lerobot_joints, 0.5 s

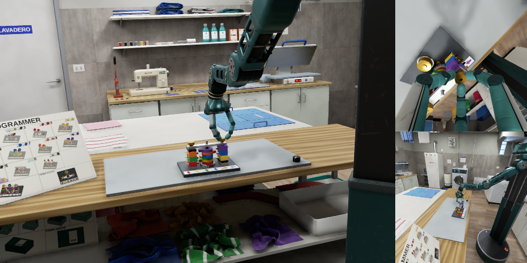R joints 46 44 46 5 -67 167, 448 -379 133, -24 16 -96, -80 53 29, 23, tips 0 -21 152, 17 10 152, -17 10 151. Torso joints 836. Base. Camera -143 789 473, 50 -83 -23, -86 -50 -5
{"j1.pos": 45.8, "j2.pos": 44.3, "j3.pos": 45.5, "j4.pos": 5.1, "j5.pos": -66.9, "j6.pos": 166.8, "grip.pos": 16, "thumb_x.pos": 0.0, "thumb_y.pos": -21.1, "thumb_z.pos": 152.1, "index_x.pos": 16.7, "index_y.pos": 9.6, "index_z.pos": 151.6, "middle_x.pos": -16.7, "middle_y.pos": 9.7, "middle_z.pos": 151.3, "t1.pos": 836.0, "forward.pos": 0.0, "left.pos": 0.0, "turn_left.pos": 0.0}

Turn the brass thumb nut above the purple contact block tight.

{"j1.pos": 45.9, "j2.pos": 43.9, "j3.pos": 46.7, "j4.pos": 14.1, "j5.pos": -71.7, "j6.pos": 141.8, "grip.pos": 21, "thumb_x.pos": 0.0, "thumb_y.pos": -25.3, "thumb_z.pos": 151.4, "index_x.pos": 20.5, "index_y.pos": 12.1, "index_z.pos": 151.6, "middle_x.pos": -20.4, "middle_y.pos": 12.1, "middle_z.pos": 151.3, "t1.pos": 836.0, "forward.pos": -0.2, "left.pos": 0.0, "turn_left.pos": 0.0}
